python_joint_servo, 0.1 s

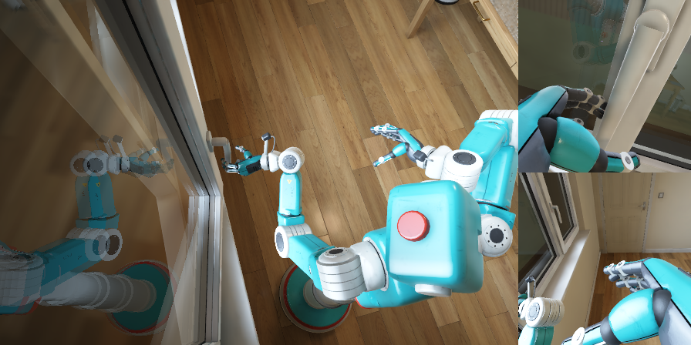R joints 106 33 -52 141 -107 97 -35, 244 15 1536, 24 79 -56, 95 -31 -3, 63, tips 10 -8 81, 14 69 82, 3 70 83, -8 70 80, -19 69 68. L joints 26 13 -11 102 -56 -97 132, 387 299 1337, 77 52 -38, 54 -84 -4, 42, tips 9 -3 82, 14 -54 82, 2 -55 83, -7 -22 48, -13 -21 50. Torso joints 715. Camera 5 324 2214, 34 -9 -94, -26 -97 0
right.servo_j([1.852, 0.572, -0.909, 2.457, -1.865, 1.685, -0.610])
right.gripper.move(0.063)
right.move_thumb(0.010, -0.008, 0.081)
right.move_index(0.014, 0.069, 0.082)
right.move_middle(0.003, 0.070, 0.083)
right.move_ring(-0.008, 0.070, 0.080)
right.move_little(-0.019, 0.069, 0.068)
left.servo_j([0.446, 0.231, -0.183, 1.772, -0.973, -1.693, 2.301])
left.gripper.move(0.042)
left.move_thumb(0.009, -0.003, 0.082)
left.move_index(0.014, -0.054, 0.082)
left.move_middle(0.002, -0.055, 0.083)
left.move_ring(-0.007, -0.022, 0.048)
left.move_little(-0.013, -0.021, 0.050)
torso.move(0.715)

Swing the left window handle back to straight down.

left.servo_j([0.377, 0.211, -0.219, 1.986, -1.039, -1.807, 2.190])
left.move_thumb(0.009, -0.002, 0.082)
left.move_middle(0.002, -0.056, 0.082)
left.move_ring(-0.007, -0.022, 0.047)
left.move_little(-0.011, -0.022, 0.050)
